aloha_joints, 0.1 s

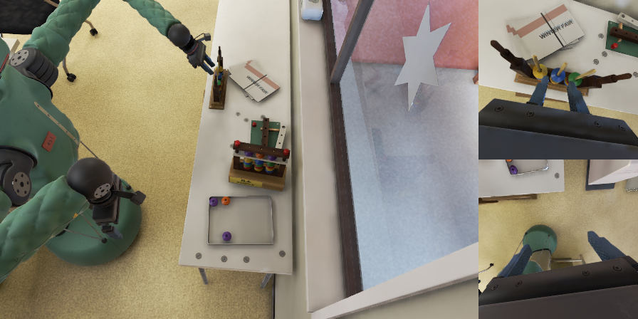R joints 7 118 20 128 129 -92 42, 469 -402 385, 0 0 -100, 0 -100 0, 110. L joints 107 70 -107 123 68 -61 50, 742 351 133, 57 -9 -82, -16 -99 0, 37. Torso joints 452. Base. Camera 731 -736 1221, 7 49 -87, 99 -10 3
[1.871, 1.225, -1.866, 2.147, 1.181, -1.073, 0.880, 0.34, 0.118, 2.061, 0.358, 2.226, 2.245, -1.613, 0.732, 1.00, 0.452, 0.000, 0.000, 0.000]

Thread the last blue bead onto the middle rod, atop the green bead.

[1.913, 1.219, -1.886, 2.151, 1.206, -1.082, 0.880, 0.34, 0.116, 2.063, 0.360, 2.223, 2.246, -1.613, 0.730, 1.00, 0.451, 0.000, 0.000, 0.000]
